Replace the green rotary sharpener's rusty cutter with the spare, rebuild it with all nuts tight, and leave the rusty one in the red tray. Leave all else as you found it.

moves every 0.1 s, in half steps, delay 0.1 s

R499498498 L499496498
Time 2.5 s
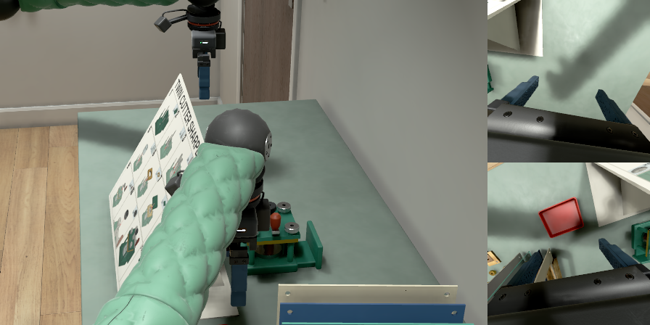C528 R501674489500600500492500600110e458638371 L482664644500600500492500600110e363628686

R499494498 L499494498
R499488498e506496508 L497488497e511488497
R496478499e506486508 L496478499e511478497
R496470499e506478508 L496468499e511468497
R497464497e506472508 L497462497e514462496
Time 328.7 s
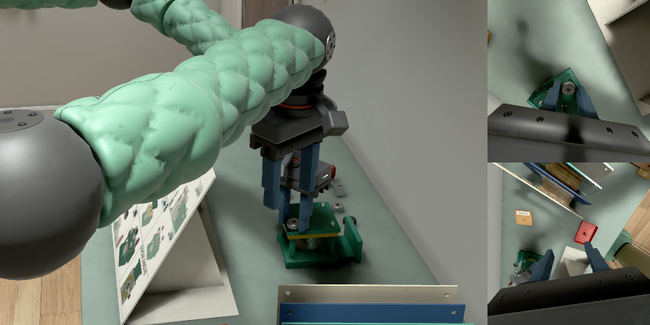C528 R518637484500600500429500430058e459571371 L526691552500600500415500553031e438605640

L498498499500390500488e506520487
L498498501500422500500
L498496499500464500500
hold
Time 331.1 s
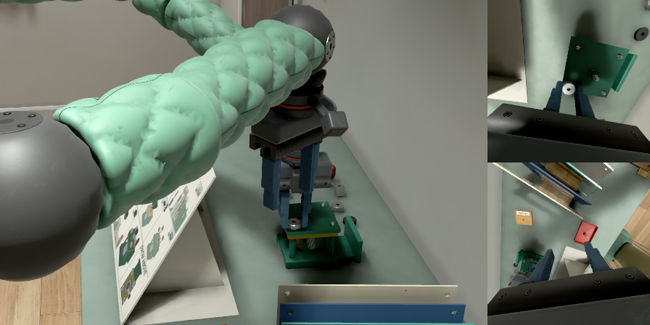C528 R518637484500600500429500430058e459571371 L526690552500600500600500502023e439600640

L498498501500614500500e510498486
L498498501500614500500
L498498501501614498500
L498498501501614498500e511506484
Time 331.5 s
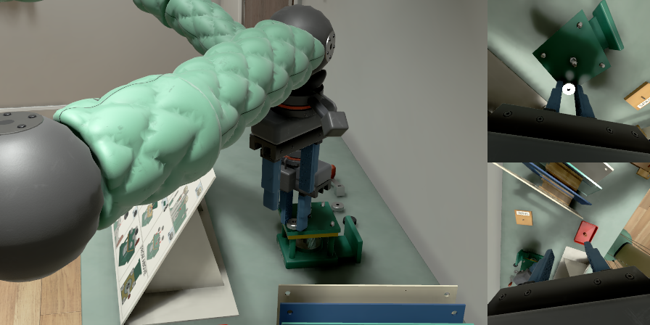C528 R518637484500600500429500430058e459571372 L526690552500600500570500428023e440599639

L498498501500614500510
L498498501500586500508
L498498501500542500500
hold
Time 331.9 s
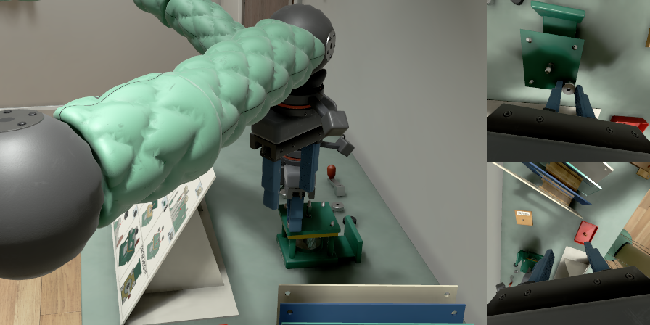C528 R518637484500600500429500430058e459571371 L526691552500600500502500400033e440599639

hold
L499496498501472498500e510500486
L497496497500428500500
L498494499500396500500
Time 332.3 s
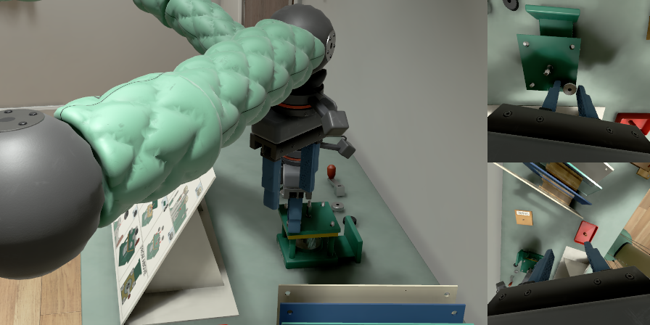C528 R518637484500600500429500430058e459571372 L526691553500600500504500400031e440598639

L498496501500386500500e508512488
L498498499500384500500
L498498499500386500500
L498498499500386500500e508514488
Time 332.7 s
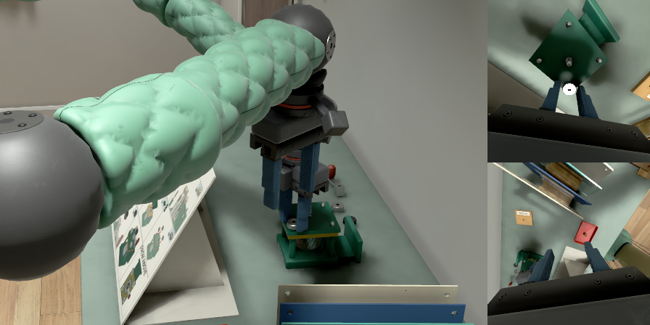C528 R518637484500600500429500430058e459571371 L526690553500600500572500431031e439599639

L498496499500384500500
L498496499500386500500
L496498499500386500500e508518486
L496498499500386500500
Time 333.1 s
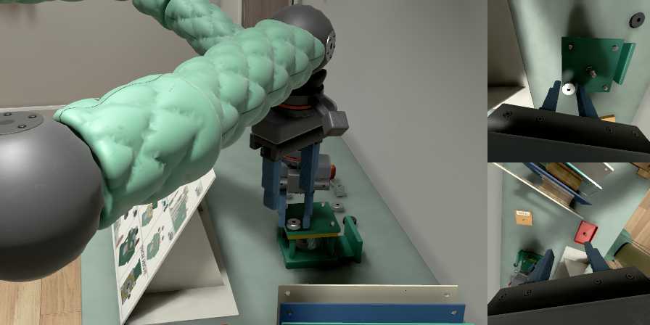C528 R518637484500600500429500430058e459571372 L526690552500600500600500506031e439601640

L498496499500386500500e508514486
L498498501500386500500e511512484
L500496500500386500500
L498498499500384500500e508518486
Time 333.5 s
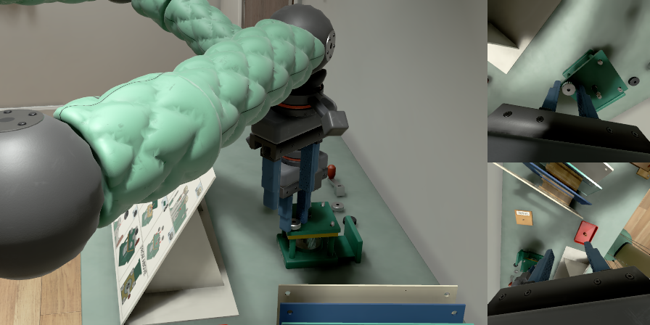C528 R518637484500600500429500430058e459571371 L526691552500600500572500569031e439601640

L498496499500386500500
L498496499500386500500e508516486
L496498499500388500500
L496498501500384500500e508512488
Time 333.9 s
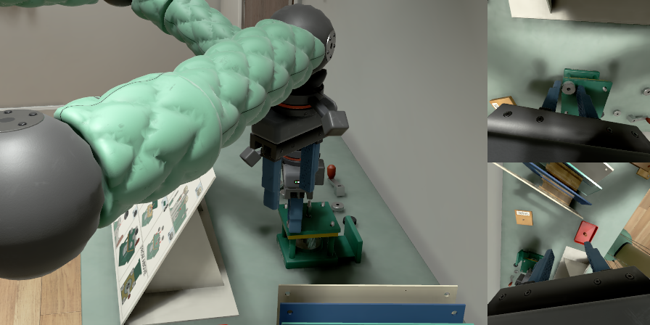C528 R518637484500600500429500430058e459571371 L526690552500600500489500599031e439603640

L496498501500384500500
L500494500501386498500
L498498499500384500500e505516489
L498496499498386499500
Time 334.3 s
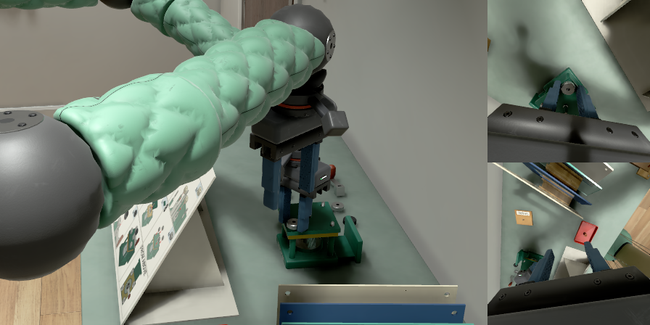C528 R518637484500600500429500430058e459571371 L526691553500600500426499567031e438605640

L498496499500386500500
L498496499500408500488e508516486
L498498499501448498500
L498496499501484498500
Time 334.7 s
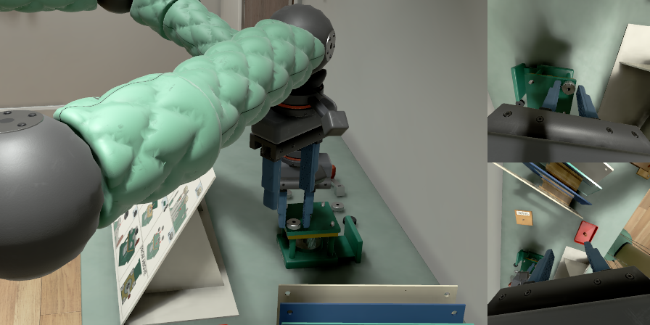C528 R518637484500600500429500430058e459571371 L526690552499600500400499493031e438607640

hold
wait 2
L498498499500502500493
L498498499500500500504
L498498499500500500500
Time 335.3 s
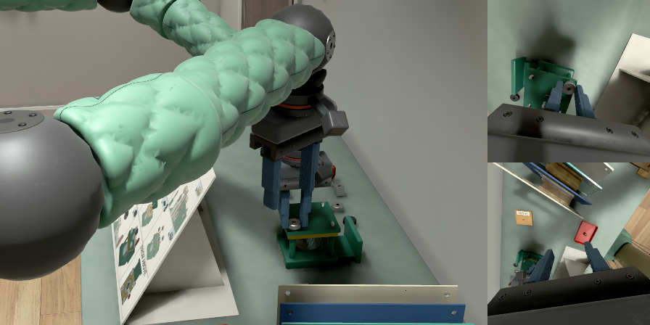C528 R518637484500600500429500430058e459571372 L526690553500600500402500480024e438606640

hold
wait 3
L498498499500546500500
L498498499500594500500e510500486
L496498499500616500500
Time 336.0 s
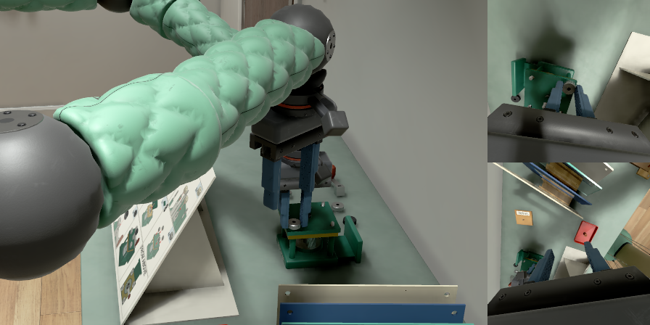C528 R518637484500600500429500430058e459571372 L526690553500600500400500491024e438607640

L496498499500618500500e513500483
L496498499500620500500
L496498499500618500500e513500483
L496498499500616500500
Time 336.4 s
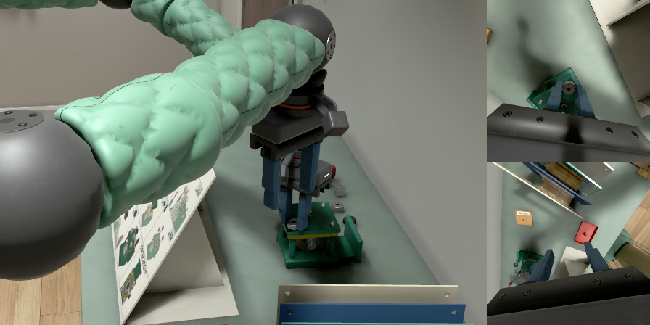C528 R518637484500600500429500430058e459571372 L526691553500600500420500560024e438605640

L496498499500618500500e510498486
L496498501500618500500
L496498501502620501500e511502484
L496498501502616501500e511502484
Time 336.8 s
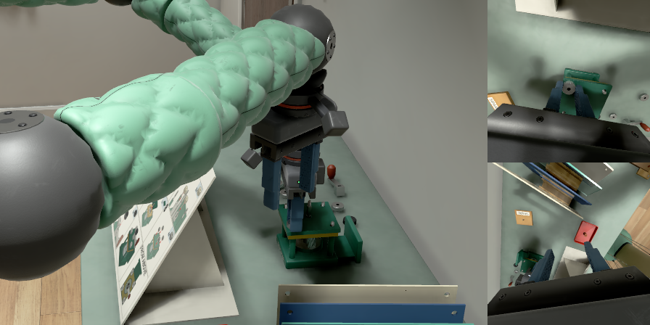C528 R518637484500600500429500430058e459571371 L526691552500600500490500600024e439603640

L496498501500618500500
L496498501500616500500e510502486
L496498501502616501500
L498498501502620501500e513496483
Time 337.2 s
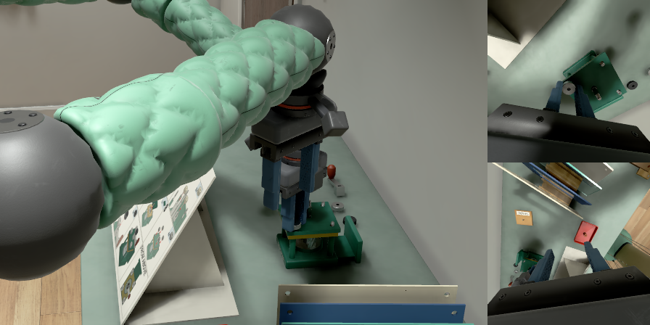C528 R518637484500600500429500430058e459571371 L526691552500600499574500567024e439602640

L498498501500618500500
L498498501500618500500
L498498501500616500500e511506484
L498498501502616501500
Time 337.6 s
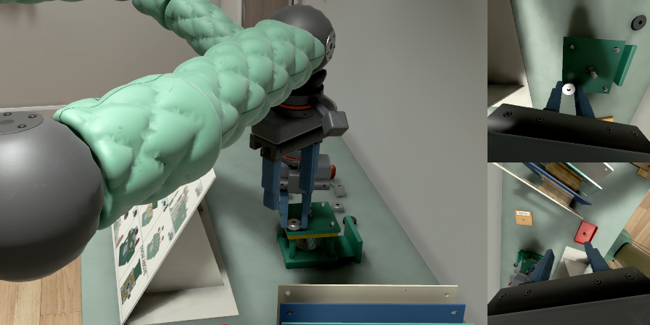C528 R518637484500600500429500430058e459571372 L526691552500600500599500489023e439600640

L498498501501616498500e510498486
L496498501501618498500
L496498501500618500500
L496498501502618501500e511506484
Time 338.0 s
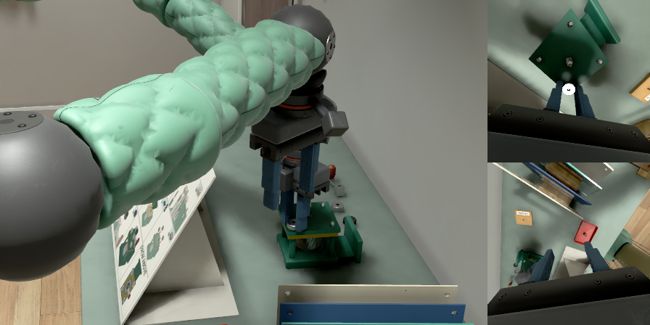C528 R518637484500600500429500430058e459571371 L526691552500600500559499420023e440599639

L496496501500594500500
L498496501500570500500
L498496501500538500500
hold
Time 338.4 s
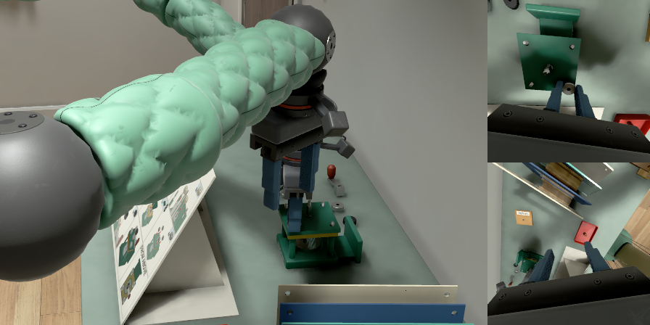C528 R518637484500600500429500430058e459571371 L526691552500600500501500400023e440599639

L498496501500504500500
hold
hold
L498496501502500501511
hold
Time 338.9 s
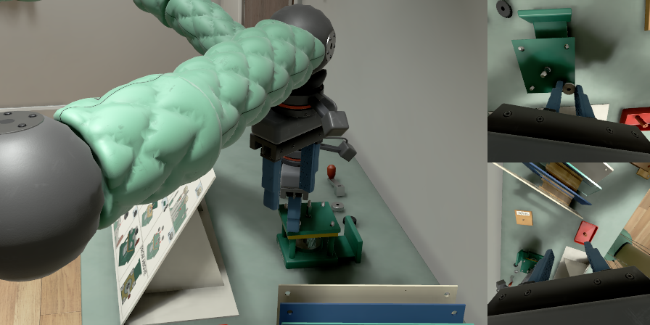C528 R518637484500600500429500430058e459571371 L526691552500600500489500401023e440599639

hold
hold
hold
hold
L499478498
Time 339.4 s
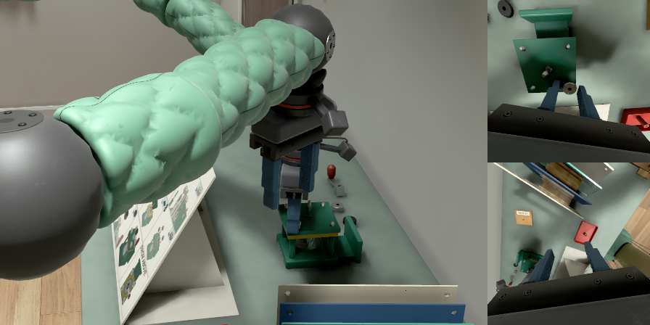C528 R518637484500600500429500430058e459571372 L526691553500600500489500401034e440599639

L498456499e506482493
L500438500500498500500
L499436504500492500500
L506452516500476500500
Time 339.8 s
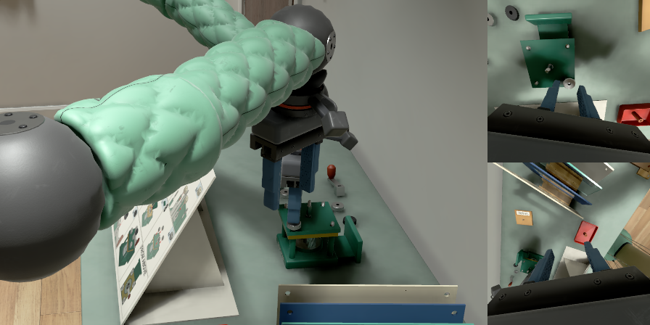C528 R518637484500600500429500430058e459571371 L526685553500600500489500401034e439594640

L512474531500458500500
L516494536500448500500e501506498
L520502539500442500500e504508495
L524510547500428500500e504514495
